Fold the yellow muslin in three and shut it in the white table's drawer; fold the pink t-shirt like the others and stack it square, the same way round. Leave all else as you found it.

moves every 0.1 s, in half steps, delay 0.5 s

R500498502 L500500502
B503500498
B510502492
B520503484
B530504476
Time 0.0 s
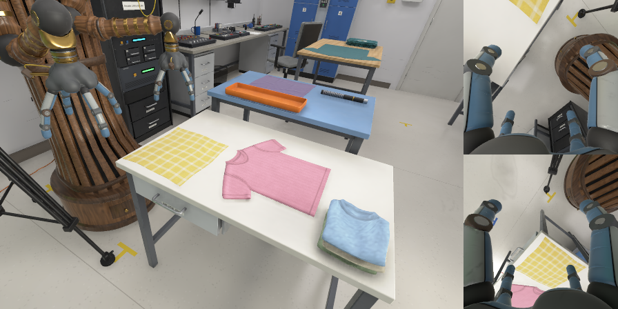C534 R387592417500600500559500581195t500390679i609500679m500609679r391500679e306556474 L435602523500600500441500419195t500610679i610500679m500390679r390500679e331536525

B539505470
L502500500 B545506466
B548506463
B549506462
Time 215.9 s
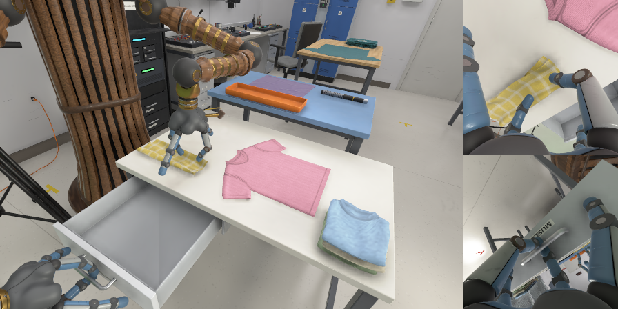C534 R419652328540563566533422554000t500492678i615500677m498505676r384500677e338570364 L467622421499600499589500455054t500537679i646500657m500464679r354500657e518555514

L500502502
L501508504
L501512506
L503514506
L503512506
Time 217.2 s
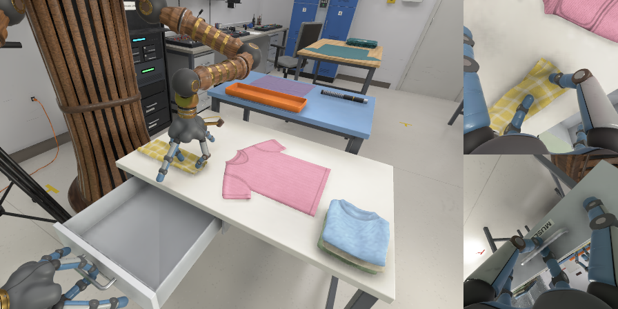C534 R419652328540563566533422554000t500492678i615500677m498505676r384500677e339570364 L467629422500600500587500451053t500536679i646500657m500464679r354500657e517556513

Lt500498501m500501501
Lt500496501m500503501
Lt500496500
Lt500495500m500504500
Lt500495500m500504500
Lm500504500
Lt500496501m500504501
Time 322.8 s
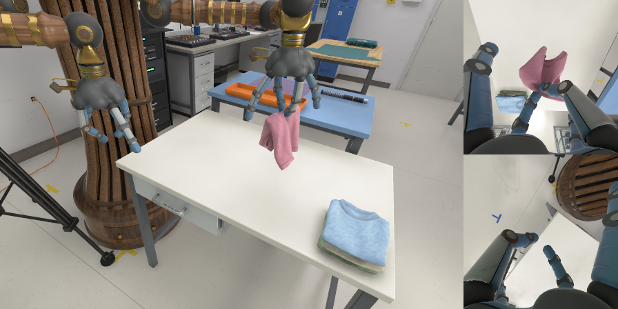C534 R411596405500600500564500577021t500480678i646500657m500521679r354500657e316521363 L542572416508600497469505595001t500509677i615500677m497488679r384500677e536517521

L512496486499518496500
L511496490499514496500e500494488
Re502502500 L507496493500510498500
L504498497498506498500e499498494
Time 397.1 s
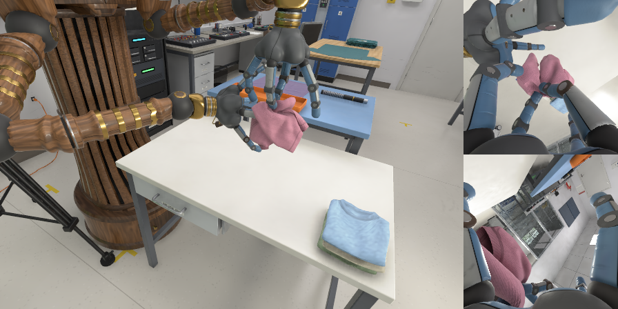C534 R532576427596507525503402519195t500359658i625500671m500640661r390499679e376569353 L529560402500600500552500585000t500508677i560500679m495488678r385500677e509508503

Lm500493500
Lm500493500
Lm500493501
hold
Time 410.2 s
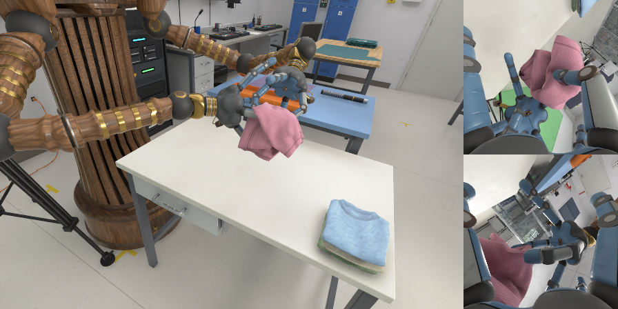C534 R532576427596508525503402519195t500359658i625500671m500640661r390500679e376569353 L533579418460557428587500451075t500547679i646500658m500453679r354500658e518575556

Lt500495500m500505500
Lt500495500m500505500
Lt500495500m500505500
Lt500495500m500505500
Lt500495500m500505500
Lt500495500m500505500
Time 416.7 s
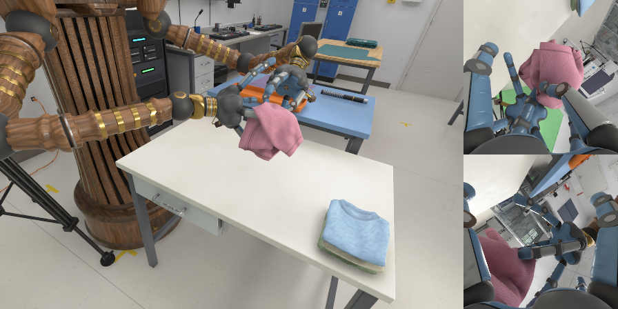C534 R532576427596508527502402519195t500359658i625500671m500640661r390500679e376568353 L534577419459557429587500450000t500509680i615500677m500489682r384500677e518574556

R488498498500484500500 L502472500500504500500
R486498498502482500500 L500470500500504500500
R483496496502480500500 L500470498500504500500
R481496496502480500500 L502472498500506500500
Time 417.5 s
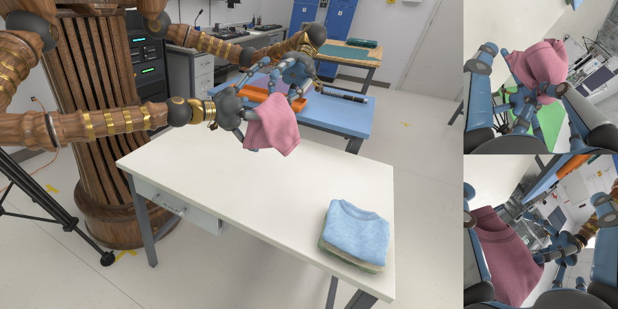C534 R528576427590507543499402518195t500359658i625500671m500640661r390500679e371563350 L536567420456557431584500446000t500509680i615500677m500489682r384500677e521567553

R485496494502478502500 L503486495500508500500
R485496492502480502500 L505488491500510500500
R485496492502480500500 L503488492500510500500
R485498492502480500500 L503490492500510500500
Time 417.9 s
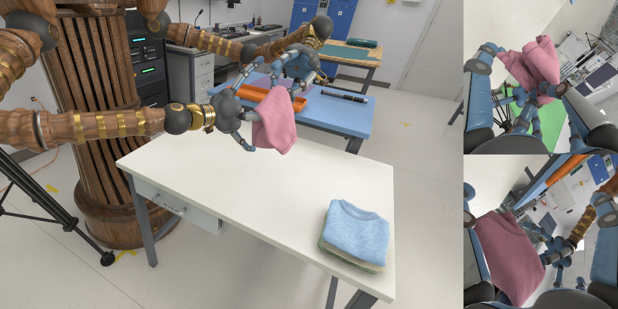C534 R524575426582506556497401516195t500359658i625500671m500640661r390500679e369559348 L537561419452557433582500442000t500509680i615500677m500489682r384500677e522562549

R489496493502482500500 L503494492500508498500e502476469
R491496495500486500500 L501496492500506498500
R494496499500490500500 L499496496500504500500
R494498499500494500500 L500496498500502500500
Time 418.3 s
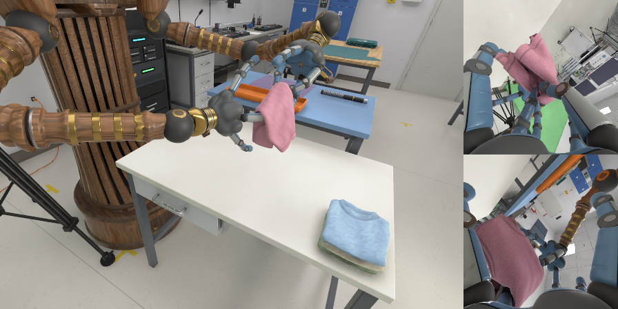C534 R520575425572506569495401513195t500359658i625500671m500640661r390500679e370554348 L538559418448557436578500437000t500509680i615500677m500489682r384500677e522558544

R496498501500496500500
hold
hold
hold
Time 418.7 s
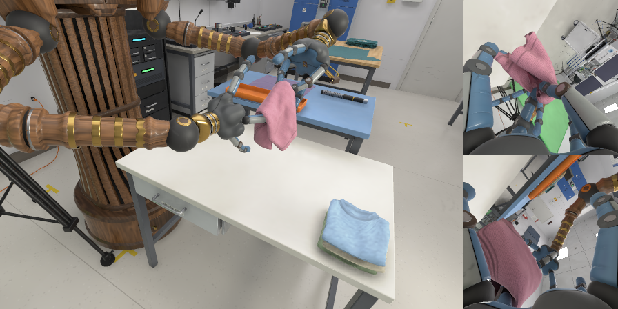C534 R517574423563505578494401511195t500359658i625500671m500640661r390500679e372552348 L539557416445557440574500432000t500509680i615500677m500489682r384500677e522554539

hold
hold
hold
L498498502500502500500
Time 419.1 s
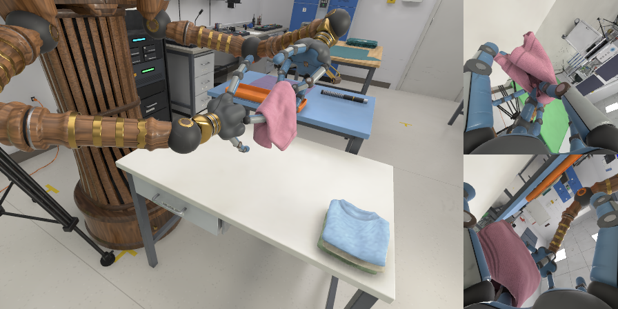C534 R517574423560505580494401511195t500359658i625500671m500640661r390500679e373552348 L539557415444557440573500432000t500509680i615500677m500489682r384500677e522553538

hold
L498498500
hold
hold
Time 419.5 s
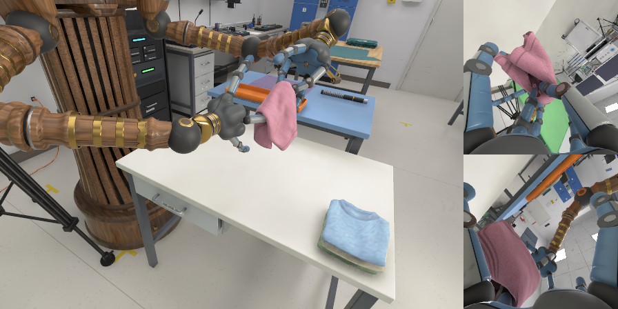C534 R517574423560505580494401511195t500359658i625500671m500640661r390500679e373552348 L539557415444557440573500432000t500509680i615500677m500489682r384500677e522553538

hold
L498498502502500498500
R498498500 L500498500503500495500
R498498500500498500500 L500498500507500493500
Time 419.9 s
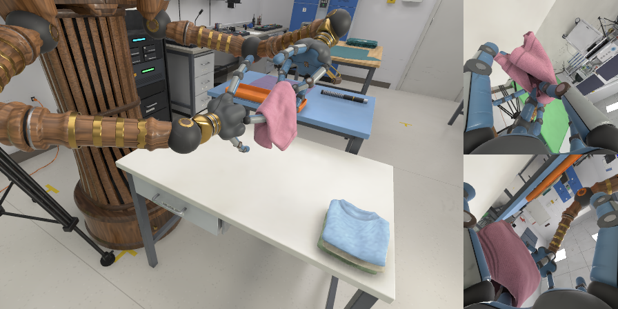C534 R517574423560505580494401511195t500359658i625500671m500640661r390500679e373552348 L539557415444557441572500431000t500509680i615500677m500489682r384500677e522553537

R496498499 L500498500511500490500
R496498499502498502500 L502498498513500488500
R496498499502496502500 L504500497514500486500
L504498497514500484500
R496496501500496500500 L504498499514500484500
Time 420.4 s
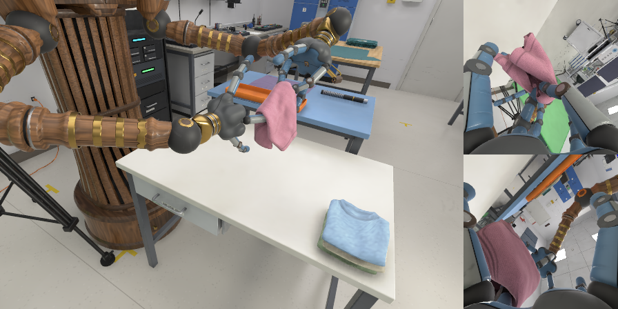C534 R517574423560505580494401511195t500359658i625500671m500640661r390500679e373552348 L540557415445560442572500431000t500509680i615500677m500489682r384500677e522552537

L502498500514500486500e497462480
R498496500500496500500 L502498498514500486500
R498496498 L502500498516500486500
R496498499502496500500 L502500498516500486500
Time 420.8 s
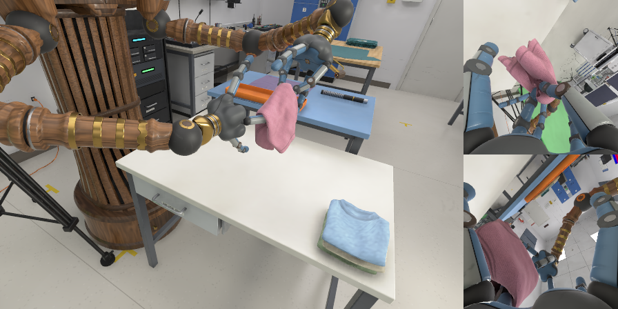C534 R516574422558505581494401510195t500359658i625500671m500640661r390500679e373551348 L541558415451570449572500431000t500509680i615500677m500489682r384500677e523546534

R496498501 L504498497514500484500
R498498500500496500500 L502498498514500484500
R496496501500496500500 L502500500514498486500
L504500497514498486500
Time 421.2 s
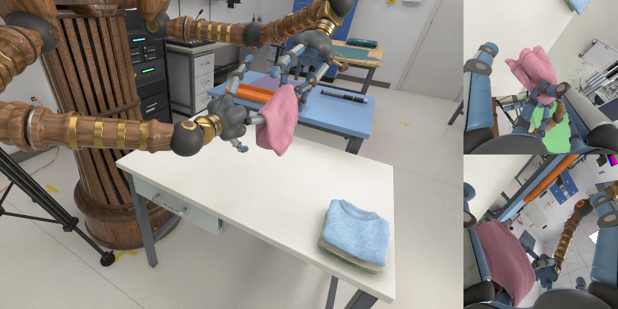C534 R516574422556504583494401509195t500359658i625500671m500640661r390500679e374551348 L542558414459580457572500431000t500509680i615500677m500489682r384500677e523538531

R498498500500498500500 L502500498514500486500
R496498499500496500500 L500500498513502488500e488474473
L502498500509500491500
L500496502505500493500
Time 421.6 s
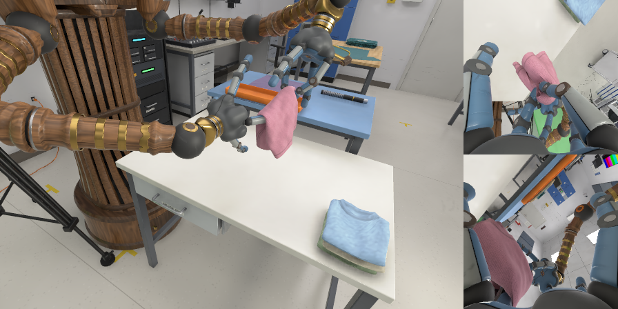C534 R515574422553504584494400508195t500359658i625500671m500640661r390500679e375551349 L544559414468589467572500431000t500509680i615500677m500489682r384500677e521531526

hold
hold
hold
hold
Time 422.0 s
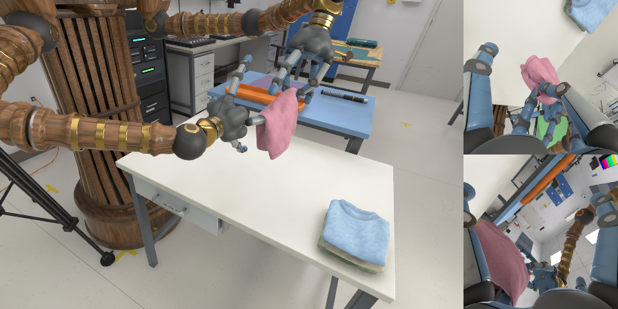C534 R515574421552504585495400507195t500359658i625500671m500640661r390500679e376551349 L545560413477594476573500431000t500509680i615500677m500489682r384500677e520526522

hold
L500500502
hold
hold
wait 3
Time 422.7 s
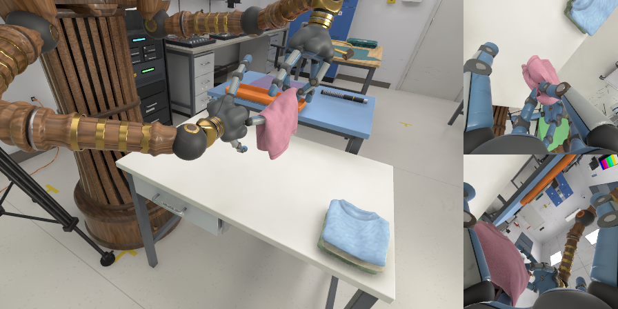C534 R515574421552504586495400508195t500359658i625500671m500640661r390500679e376551349 L545560414479595478573500431000t500509680i615500677m500489682r384500677e519524521

L499500504498500500500
L499504504496502503500
L501510504497504505500
L500514502495506507500
L500516502493506507500
L500516502493506507500
R498496502500500500500 L500516502493506507500
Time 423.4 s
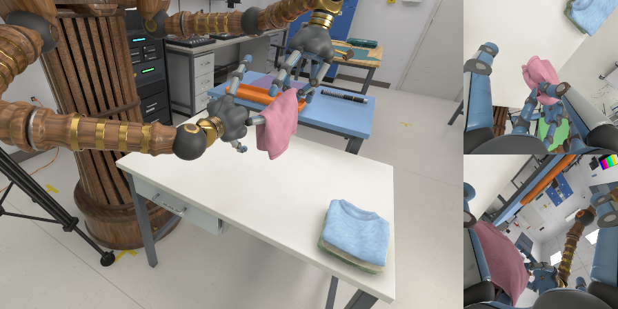C534 R515574421552504586495400507195t500359658i625500671m500640661r390500679e376551349 L545560414478595477572500431000t500509680i615500677m500489682r384500677e520524521

L500516502495506507500
L501516504495506507500
L500516502493506507500
L500516502493506507500
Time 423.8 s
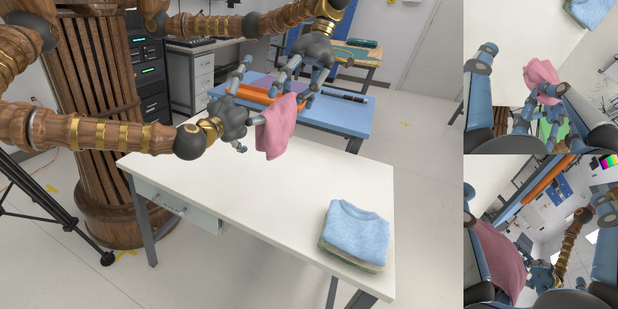C534 R515574421552504585495400507195t500359658i625500671m500640661r390499679e376551349 L546563414473593474569500428000t500509680i615500677m500489682r384500677e520528522

L500516502495506505500
L500514502497504505500
L498508502496504503500
L496504503498502500500
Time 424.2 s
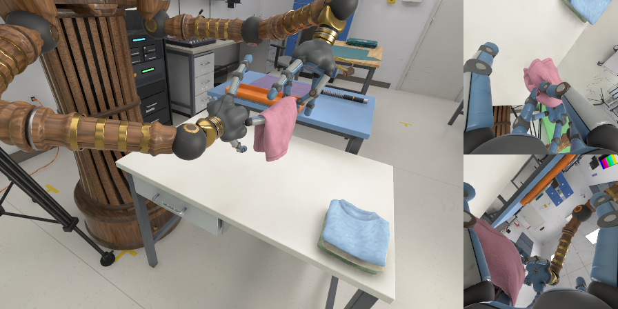C534 R515574421552504585495400507195t500359658i625500671m500640661r390498679e376550349 L546567414466590471566501425000t500509680i615500677m500489682r384500677e520533522

hold
hold
L498498500
hold
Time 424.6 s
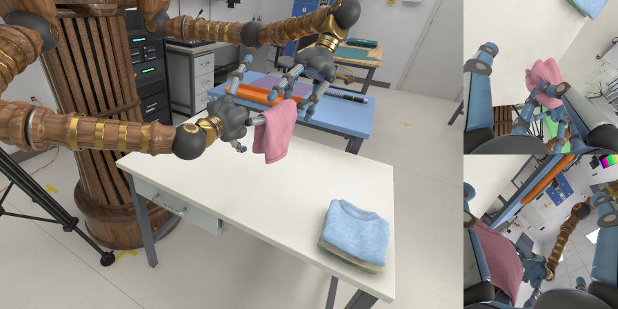C534 R515574421552504585496400507195t500359658i625500671m500640661r390497679e376550349 L547570414461587469563500422000t500509680i615500677m500489682r384500677e520536522

hold
hold
hold
hold
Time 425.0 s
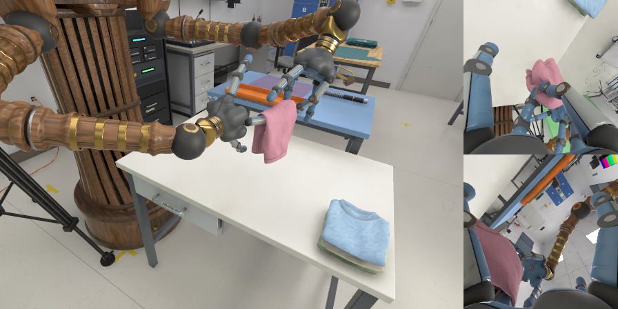C534 R514574421552504585495400507195t500359658i625500671m500640661r390497679e376550349 L546571414461587469562500422000t500509680i615500677m500489682r384500677e520537522

R500498502502498498500 L496494501
R500496502501498496500 L496488501502500498500
R498496502503498492500 L496482501503500494500e498476484
R498496502505498489500e505544509 L494474499505500491500
R499496504507500489500 L492470499505500491500
R501496504509500489500 L492468497507500491500
R500494502508498487500 L490470497507500489500
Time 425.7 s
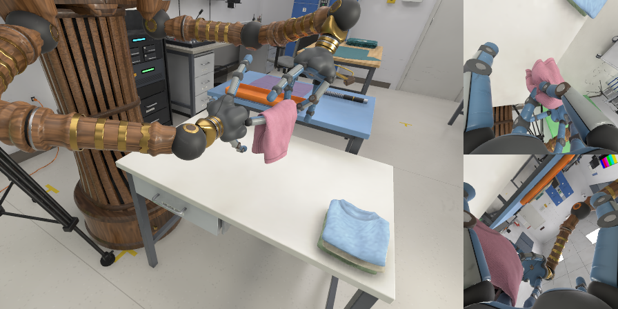C534 R515573421552503585495400506195t500359658i625500671m500640661r390498679e376551349 L546570414461587469562500422000t500509680i615500677m500489682r384500677e520537522

R500496502508498487500 L490474497507500489500
R499496504509498489500 L492480497507500491500
R499496504507500489500 L489482495505500491500
R500496502507500489500 L487484494505500491500
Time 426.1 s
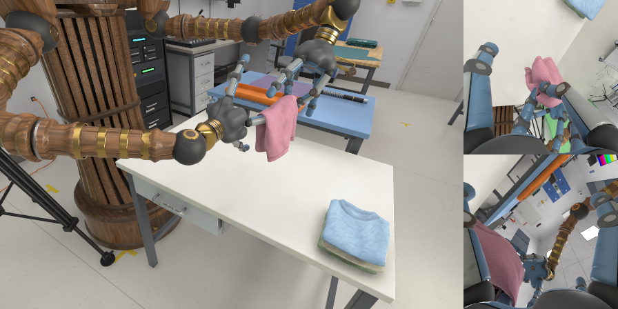C534 R515573421552496585488401503195t500359658i625500671m500640661r390500679e375558350 L546565414466590472562499422000t500509680i615500677m500489682r384500677e520532521

R498496502507498491500 L485486494505500493500
R498496502505498493500 L485488492505500493500
R501494504505500491500 L483488492503500494500e492484485
R501494504505500491500 L481490491503502494500e491484481
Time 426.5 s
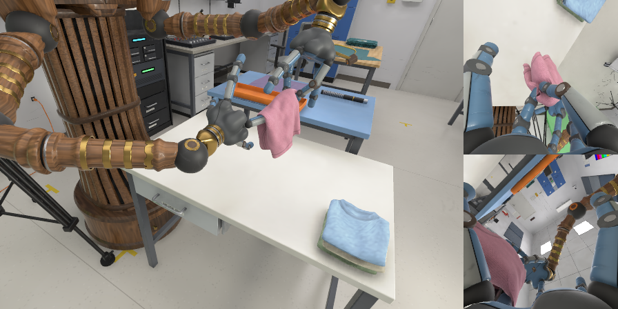C534 R515572421551486585479402496195t500359658i625500671m500640661r390500679e375567352 L545560413473593477563499422000t500509680i615500677m500489682r384500677e519526518

R499496504505498491500 L481492491503502494500e491488479
R498496502505498491500 L481494491503500494500
R499496504505498493500 L481496493503500495500
R499496504503498494500 L485498494504500497500
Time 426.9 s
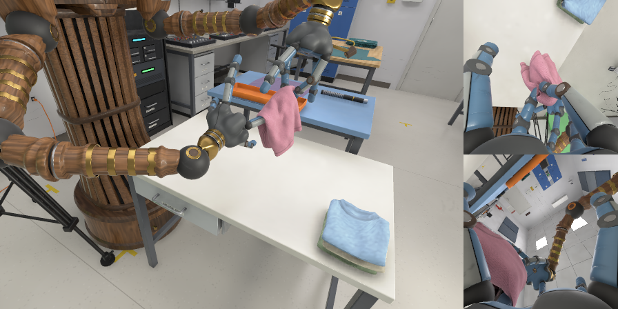C534 R515571421550479584473404492195t500359658i625500671m500640661r390500679e376573355 L542557411478596481563498422000t500509680i615500677m500489682r384500677e518523516

R501496504 L492500497502500498500
hold
hold
L498500502
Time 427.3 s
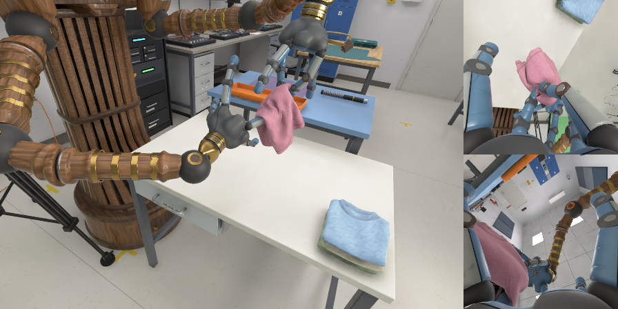C534 R515570421548472583467406488195t500359658i625500671m500640661r390498679e376579357 L539555408483597483562497422000t500509680i615500677m500489682r384500677e516519514

hold
hold
hold
hold
